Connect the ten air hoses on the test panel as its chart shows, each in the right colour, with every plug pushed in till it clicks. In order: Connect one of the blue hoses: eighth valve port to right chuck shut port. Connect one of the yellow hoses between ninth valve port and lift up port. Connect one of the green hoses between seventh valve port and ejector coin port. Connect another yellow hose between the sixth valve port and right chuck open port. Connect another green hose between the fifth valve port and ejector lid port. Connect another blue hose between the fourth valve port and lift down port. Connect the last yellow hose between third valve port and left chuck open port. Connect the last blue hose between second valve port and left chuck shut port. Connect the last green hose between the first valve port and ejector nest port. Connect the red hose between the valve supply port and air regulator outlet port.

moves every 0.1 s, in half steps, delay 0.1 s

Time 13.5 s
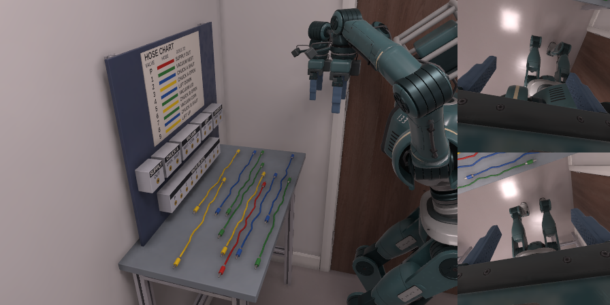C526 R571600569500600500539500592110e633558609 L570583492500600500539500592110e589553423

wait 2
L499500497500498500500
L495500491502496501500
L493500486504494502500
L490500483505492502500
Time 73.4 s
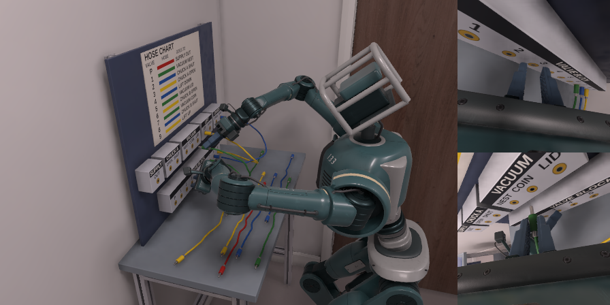C526 R468640552422560483527558577013e567606612 L456672547451557566528438574022e495619440

R479504517
R479500513498502499500
R478502510
R477500507500500500500
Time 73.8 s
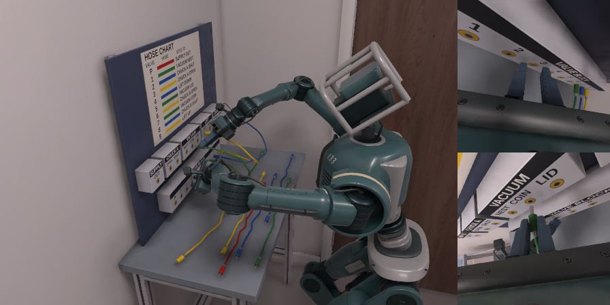C526 R464641555422560483528558576013e566606611 L456672547451557566528438574022e495619440

R479500508
R479498508
R476498514501502503500
R473496517501506507500
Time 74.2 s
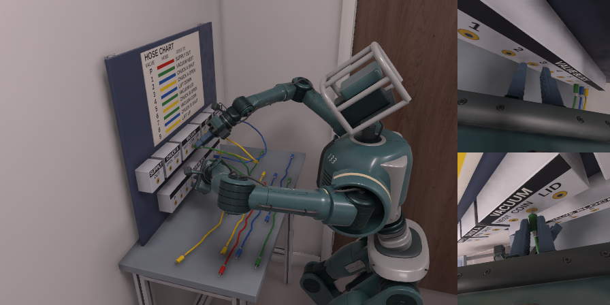C526 R461641556422561483528558577013e564607610 L456672547451557566528438574022e495619440

R472496518503508508500
R471496522503506508500
R476496520503506508500
R479496519501506507500
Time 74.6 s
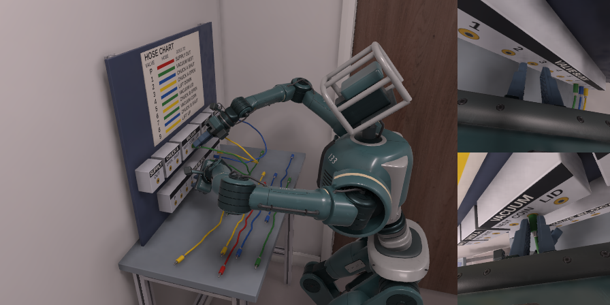C526 R460641557421560484528557577013e563608610 L457671546451557566528438574022e495619440

R486496511501502503500
R494498504499500497500
R495498502498500499500
hold
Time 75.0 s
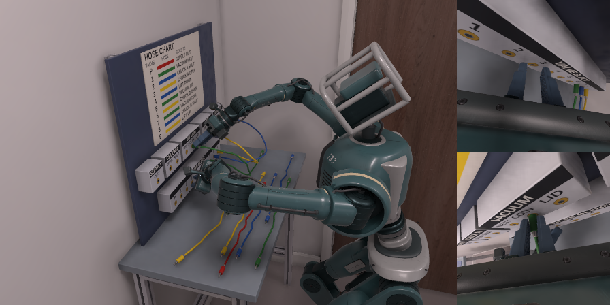C526 R460641557422561483528557577013e563607610 L456672547451557566528438574022e495619440

hold
R500500500500500500500
hold
hold
hold
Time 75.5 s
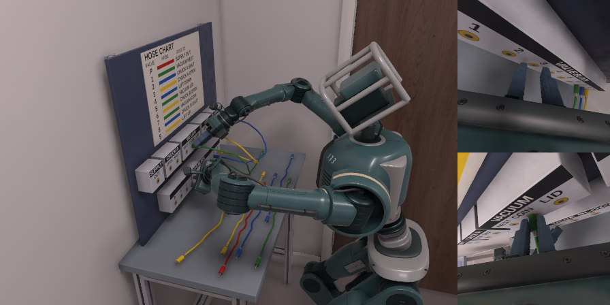C526 R460641557422561483528558577013e563608610 L456672547451557566528438574022e495619440

R500500500500500500510
hold
hold
hold
R501494503 L501502492498496499500
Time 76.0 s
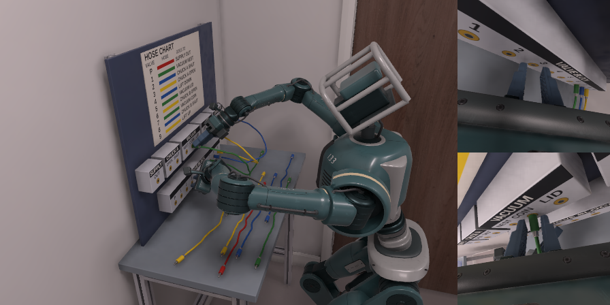C526 R460641557422561483528558577023e563608610 L456672547451557566528438574022e495619440

R507482510 L503504473495488498500
R517466512 L504506456491480496503
R530456502 L503508444486476496500
R542454490503504499500 L500512436485474495500
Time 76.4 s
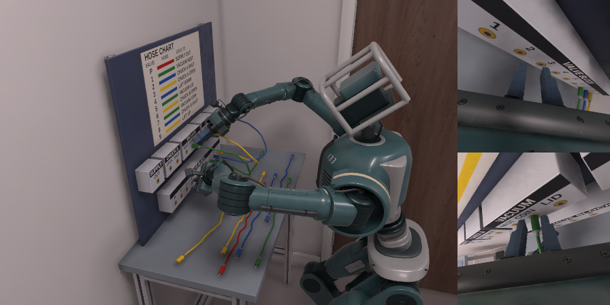C526 R462636558422560483528558577023e567606611 L457673540446561558519442579025e496618437

R551464479504512495500 L499512434485472495500
R559478471507522490500 L497512433485470495500e507480490
R565492465508528486500 L494512430483468495500e507478494
R572504462511532485500 L494514425481468494500e507482494
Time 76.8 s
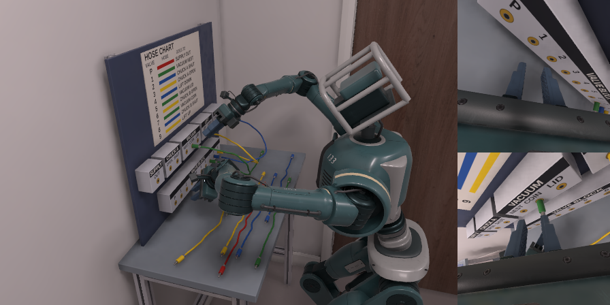C526 R473629553424565493539553575023e569596608 L456676526438569538499451587025e497614434

R578514458511534485500 L493514422481466494500
R580522457511534485503e492444440 L493514422481466494500
R580528457511534485500e489448432 L493512422481466494500
R578538456512534483500e481456424 L491512422481466494500
